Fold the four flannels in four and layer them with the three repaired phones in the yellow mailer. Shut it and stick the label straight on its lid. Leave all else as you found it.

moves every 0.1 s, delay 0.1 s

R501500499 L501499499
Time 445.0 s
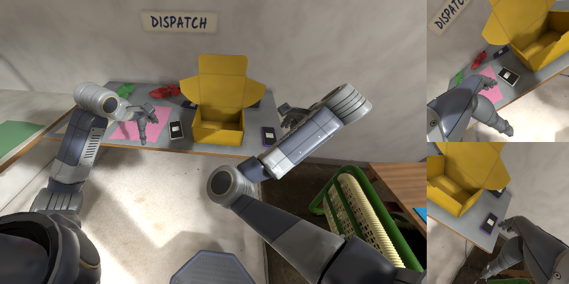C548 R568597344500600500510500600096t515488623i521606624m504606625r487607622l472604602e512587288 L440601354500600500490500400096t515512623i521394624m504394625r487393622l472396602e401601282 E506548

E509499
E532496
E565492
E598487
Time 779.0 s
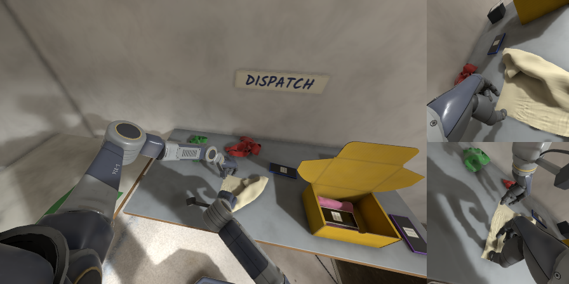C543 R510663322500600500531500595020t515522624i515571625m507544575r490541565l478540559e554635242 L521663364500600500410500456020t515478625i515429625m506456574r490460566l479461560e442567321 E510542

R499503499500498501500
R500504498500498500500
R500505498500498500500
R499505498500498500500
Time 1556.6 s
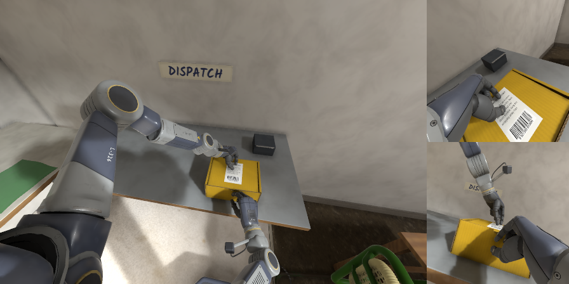C542 R523652327465559572518428567003t516534624i516560626m506543574r490540566l479539560e491599233 L526641363530594484444504417007t515469625i515438625m507456574r490460566l478461560e448541319 E510542

hold
R500500500
Lt495505501
hold
L499506496
L499506494
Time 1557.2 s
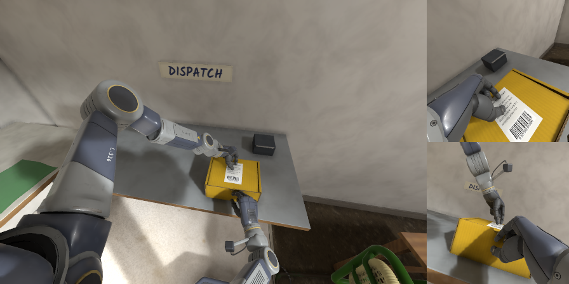C542 R523652328465560572518428568003t516534624i516560626m506543574r490540566l479539560e491599234 L526641363530594484444504417007t515469625i515438625m507456574r490460566l478461560e448541319 E510542

L499506493t496505501
L498506492
L498506491t497507501
L499506490t497509501
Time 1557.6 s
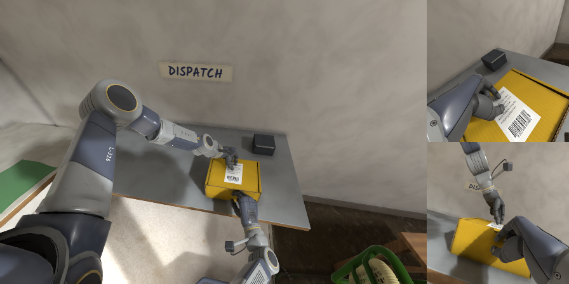C542 R523652328465560572518428568003t516534624i516560626m506543574r490540566l479539560e491599233 L525641362530594484444504417002t514464624i515438625m507456574r490460566l478461560e447540319 E510542

L499505490499501500500t498512502
L499505490t499514502
L499505491t499514502
L499505491t500514502
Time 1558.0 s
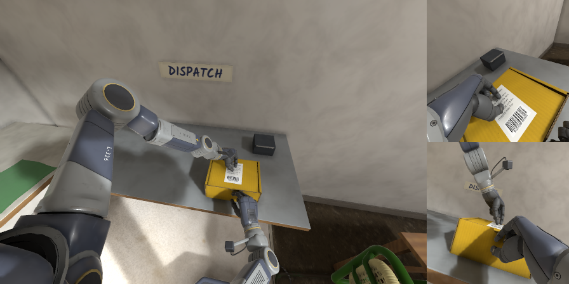C542 R523652328465560572518428568003t516534624i516560626m506543574r490540566l479539560e491599233 L525641359530594484444504417003t513465623i515438625m507456574r490460566l478461560e447540319 E510542

hold
Lt500513502
Lt500512502
Lt500512503
hold
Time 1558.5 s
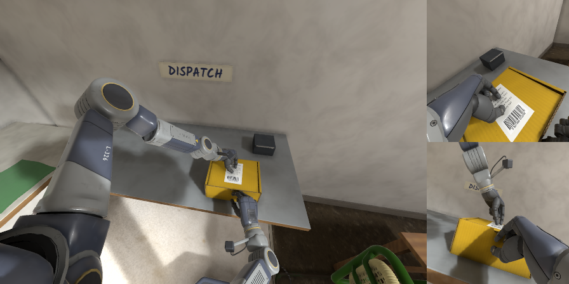C542 R523652328465560572518428568003t516534624i516560626m506543574r490540566l479539560e491599233 L525641359530594484444504417007t515469624i515438625m507456574r490460566l478461560e446540318 E510542

L500505494
L500505493t499511502
L499506491
L499506490
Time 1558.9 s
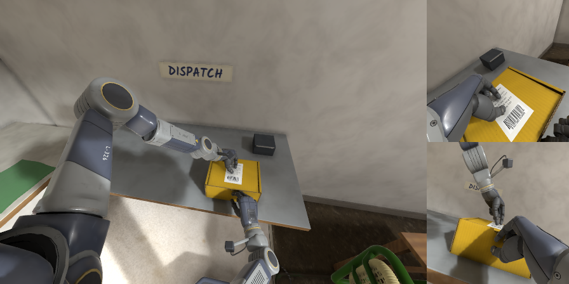C542 R523652328465560572518428568003t516534624i516560626m506543574r490540566l479539560e491599233 L525641358530594484444504417007t515469625i515438625m507456574r490460566l478461560e446539318 E510542

L499506488
L499506488
L499506488t499510501
L499506488
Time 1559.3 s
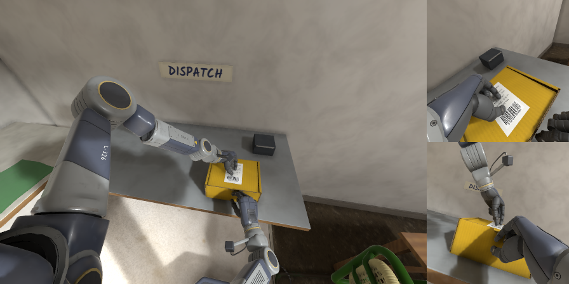C542 R523652328465560572518428568003t516534624i516560626m506543574r490540566l479539560e491599233 L524641356530594484444504417007t515469625i515438625m507456574r490460566l478461560e446539318 E510542

L499506487
L499505487
L499505488t500512502
L499505489
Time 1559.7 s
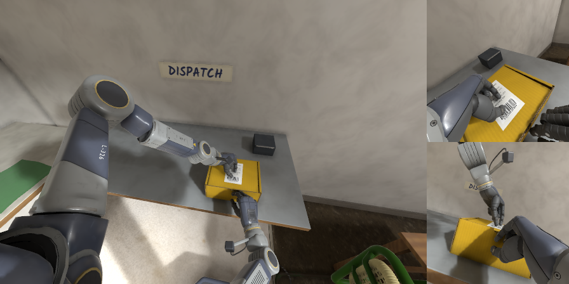C542 R523652328465560572518428568003t516534624i516560626m506543574r490540566l479539560e491599233 L523641352530594484444504417007t515469624i515438625m507456574r490460566l478461560e445538318 E510542

L499505489
L499505488
L499505488t500510502
L500505489
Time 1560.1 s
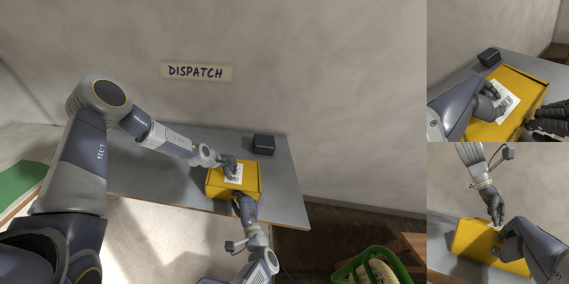C542 R523652328465560572518428568003t516534624i516560626m506543574r490540566l479539560e491599233 L523642350530594484444504417007t515469624i515438625m507456574r490460566l478461560e444538317 E510542

L500505489t500509502
L499505489
L500505490
L500505492
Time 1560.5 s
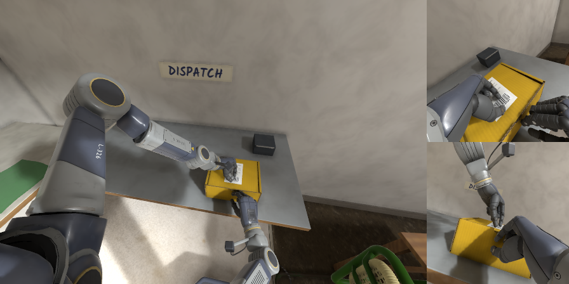C542 R523652328465560572518428568003t516534624i516560626m506543574r490540566l479539560e492599233 L522642347530594484444504417007t515469624i515438625m507456574r490460566l478461560e443537317 E510542

Lt500509501
hold
hold
L501501496t500502501
L501497498t501496499i501505499m500500499r500500499l501500499
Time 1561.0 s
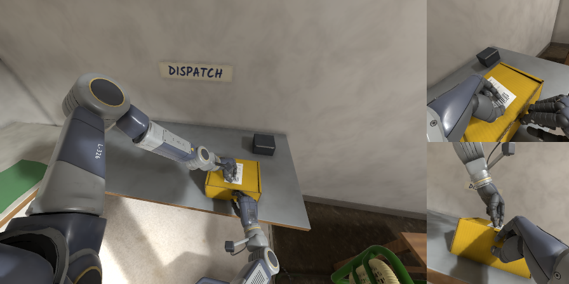C542 R523652328465560572518428568003t516534624i516560626m506543574r490540566l479539560e491599233 L522642346530594483444504418008t515471624i515438625m507456574r490460566l478461560e443537317 E510542

L501494503t501488497i502511497m500500497r500500497l501500497
L503492508t502481494i503516495
L505493512t499500501i499499501m500500502r500500501l500500501
L507495514t500504502i499495502m500500502r500500502l500500502
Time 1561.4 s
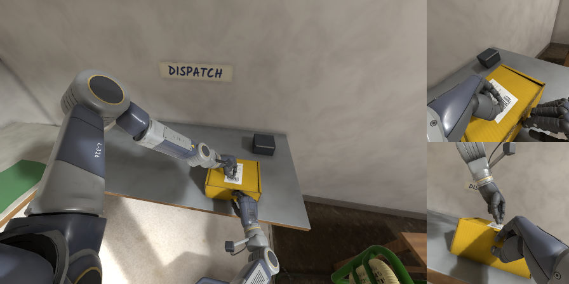C542 R523652328465560572518428568003t516534624i516560626m506543574r490540566l479539560e491599233 L524639349530594483443503418000t516460622i517447623m507456572r490460564l479461557e445535317 E510542

L508497516t500504501i499496501m499500500r500499500l500499500
L510498516t500501500i500499500m499500501r500500501l500500501
L510498516t500494498i501506498m500500499r500500499l500500499
L510499516t499500500i499498500m500500501r500501501l500500501
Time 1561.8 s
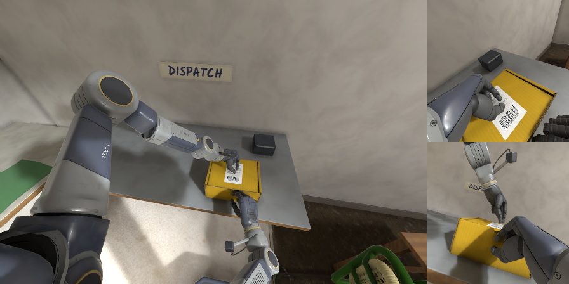C543 R523652328465560572518428568003t516534624i516560626m506543574r490540566l479539560e491599233 L527638357530594483443503418000t516463623i517444624m506456573r490459565l479461559e449536317 E510542

L509501516t500494499i500504499m500500499r500500499l500500499
L509501516t501490497i501508497m500500497r500500497l501500497
L507502513t501488496i502511496l501499497
L505504508t499506502i499495502m500500502r500500502l500500502
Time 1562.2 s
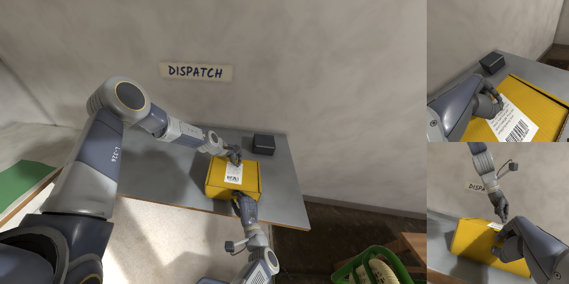C543 R522652328465560572518428568003t516534624i516560626m506543574r490540566l479539560e491599233 L530639364530594483443503418000t516458622i517447623m506456571r490460563l479461557e453538318 E510542

L502506504t500502501i500497501m500500502r500500502l500500502
L501507501t500506502i499495502m500500502
L500505498t500504501m500500501r500500501l500500501
L500503496
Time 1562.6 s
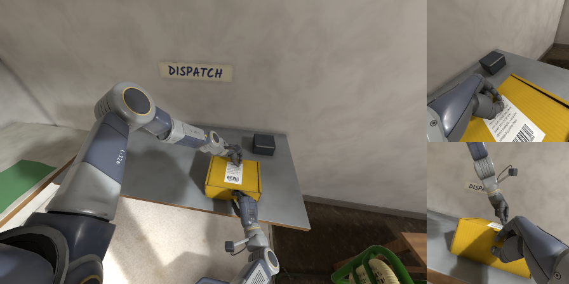C542 R523652328465560572518428568003t516534624i516560626m506543574r490540566l479539560e491599233 L531641366530594483444504418000t516462624i516443625m506456573r490460565l479461559e455542319 E510542

L500503493t499504501m500500501
L499503490t499505501i500499500
L499503488i500499500
L499503487t499505501
